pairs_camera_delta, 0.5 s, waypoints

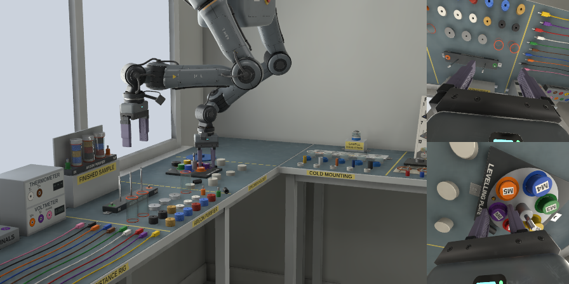R -27 90 2804, 1 98 19, -100 3 -9, 41. L -247 -6 2198, 1 98 19, -42 18 -89, 94. Base. Camera 662, -1 -98 -19

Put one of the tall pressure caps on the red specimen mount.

R: position x=+0 y=-16 z=+1 grip=+1 | L: position x=+0 y=-1 z=+0 rotation rx=+0.1 ry=+0.0 rz=+0.1 | base forward=+0 left=+0 turn_left=+0.0
